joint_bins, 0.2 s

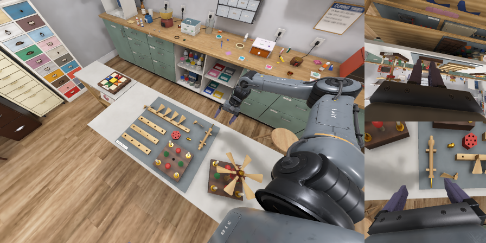R joints 15 88 -40 88 -66 22 154, 327 -537 180, 0 39 -92, 91 39 16, 94. L joints -12 91 -54 125 -5 14 27, 214 257 140, 19 -74 -64, 97 25 0, 20. Torso joints 587. Base. Camera 208 -47 864, 37 -35 -86, -69 -72 0

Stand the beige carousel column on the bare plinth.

153 106 100 106 120 136 133 255 128 128 128 128 128 128 128 55 127 128 128 128
